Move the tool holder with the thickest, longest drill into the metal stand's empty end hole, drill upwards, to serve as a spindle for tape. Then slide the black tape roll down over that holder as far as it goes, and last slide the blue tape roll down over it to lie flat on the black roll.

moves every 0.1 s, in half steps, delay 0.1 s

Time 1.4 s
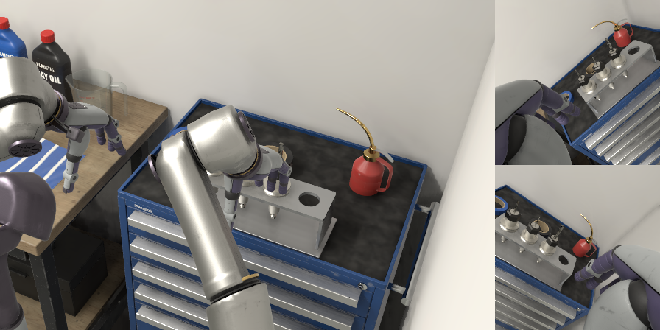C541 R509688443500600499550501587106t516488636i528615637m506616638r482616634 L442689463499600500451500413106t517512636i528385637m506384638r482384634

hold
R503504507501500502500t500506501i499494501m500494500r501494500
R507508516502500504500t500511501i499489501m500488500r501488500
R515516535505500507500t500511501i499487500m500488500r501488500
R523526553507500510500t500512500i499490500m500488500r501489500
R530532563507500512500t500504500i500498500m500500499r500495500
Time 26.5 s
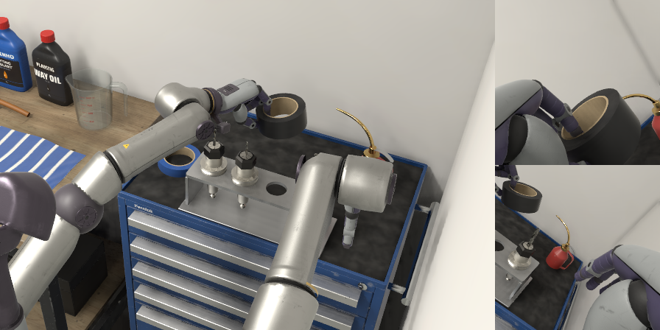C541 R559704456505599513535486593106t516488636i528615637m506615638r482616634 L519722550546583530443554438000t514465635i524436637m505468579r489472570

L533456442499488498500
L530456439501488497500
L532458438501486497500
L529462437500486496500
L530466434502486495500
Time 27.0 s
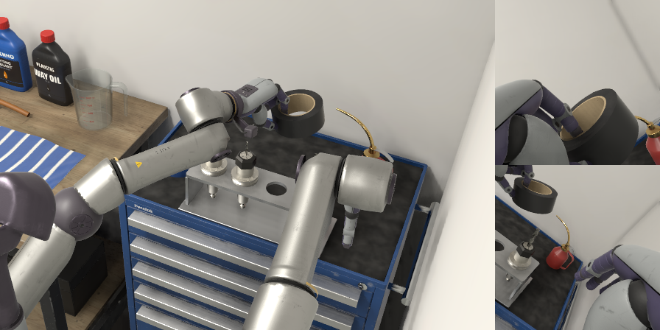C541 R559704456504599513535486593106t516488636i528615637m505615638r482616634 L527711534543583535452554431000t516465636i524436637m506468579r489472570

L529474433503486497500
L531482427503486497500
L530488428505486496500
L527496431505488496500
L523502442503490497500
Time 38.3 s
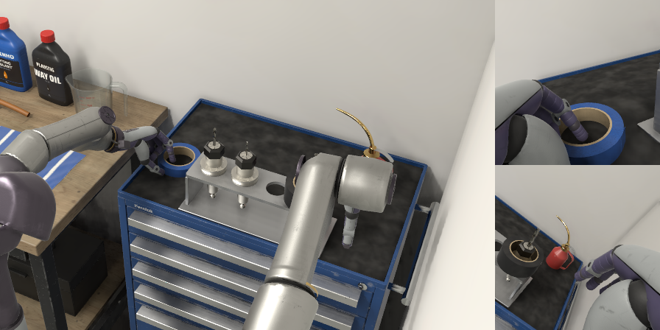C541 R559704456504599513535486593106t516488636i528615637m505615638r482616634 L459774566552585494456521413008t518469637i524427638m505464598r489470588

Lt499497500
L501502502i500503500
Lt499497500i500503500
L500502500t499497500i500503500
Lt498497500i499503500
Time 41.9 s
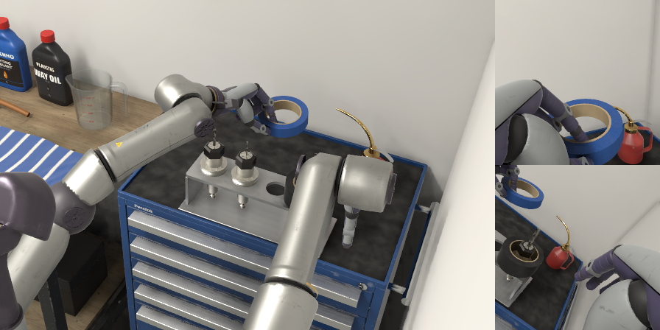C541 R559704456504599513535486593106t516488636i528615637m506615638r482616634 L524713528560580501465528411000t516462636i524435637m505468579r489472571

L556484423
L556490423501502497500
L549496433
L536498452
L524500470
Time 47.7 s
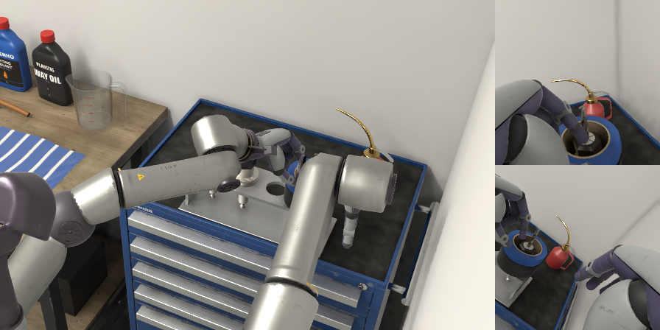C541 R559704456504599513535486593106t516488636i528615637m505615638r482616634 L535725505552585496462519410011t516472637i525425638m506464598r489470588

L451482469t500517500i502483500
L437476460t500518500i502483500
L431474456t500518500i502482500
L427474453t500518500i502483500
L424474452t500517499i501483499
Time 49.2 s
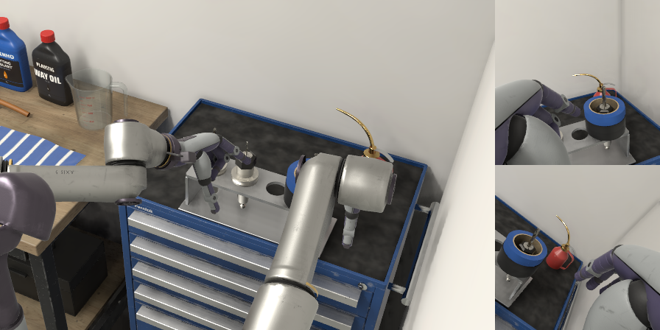C541 R559704456504599513535486593106t516488636i528615637m506615638r482616634 L501713483552585496462519410071t516512636i528385637m505464598r489470588

hold
hold
hold
hold
hold
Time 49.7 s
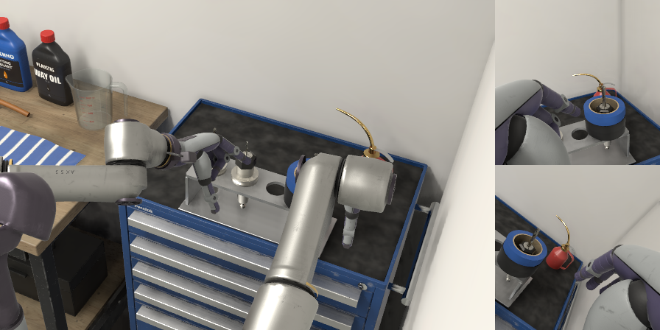C541 R559704456504599513535486593106t516488636i528615637m505615638r482616634 L501713483552585496462519410071t516512636i528385637m505464598r489470588

done
